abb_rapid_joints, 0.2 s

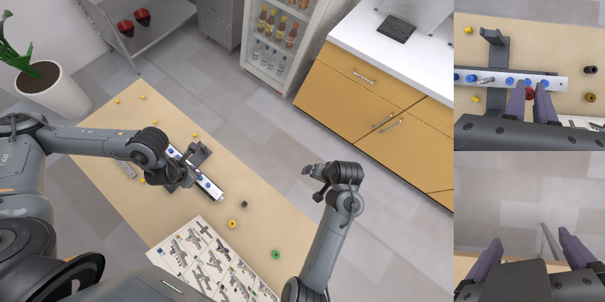R joints 9 -2 1 98 -21 -95 20, 519 -214 964, 21 0 -98, 0 -100 0, 94. L joints 42 61 -70 139 -74 -47 -48, 318 204 1018, 32 -13 -94, -36 -93 0, 18. Torso joints 579. Base. Head 26 69. Camera 210 25 1686, 32 16 -93, 44 -90 0
T_ROB_R: MoveAbsJ [9.4,-2.0,1.1,97.6,-20.9,-95.3,19.6], vmax, fine, tool0;
T_ROB_R: g_MoveTo 94.0;
T_ROB_L: MoveAbsJ [42.0,60.8,-69.9,138.8,-73.8,-46.6,-48.4], vmax, fine, tool0;
T_ROB_L: g_MoveTo 17.8;
Set_torso [578.9];
Set_base [0.0,0.0,0.0];
Set_head [26.2,68.8];

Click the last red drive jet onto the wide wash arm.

T_ROB_R: MoveAbsJ [9.4,-2.1,1.2,97.6,-20.9,-95.3,19.6], vmax, fine, tool0;
T_ROB_L: MoveAbsJ [52.3,49.9,-83.6,136.9,-76.1,-49.0,-41.3], vmax, fine, tool0;
T_ROB_L: g_MoveTo 0.0;
